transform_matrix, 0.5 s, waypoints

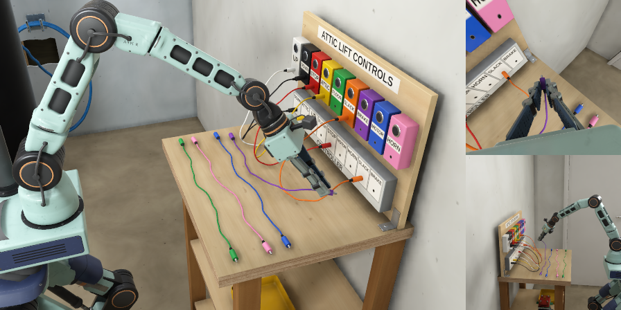R 651 -230 126, 52 -34 -79, -54 -84 0, 13. Base. Camera 159 -1032 823, 27 79 -55, 95 -32 0
matrix: 0.663 -0.539 0.520 0.651 -0.421 -0.843 -0.335 -0.230 0.619 0.003 -0.785 0.126; gripper: 0.013
base: 0.000 0.000 0.000

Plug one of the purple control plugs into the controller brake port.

matrix: 0.784 -0.032 0.620 0.721 -0.025 -0.999 -0.019 -0.231 0.621 -0.001 -0.784 0.103; gripper: 0.000
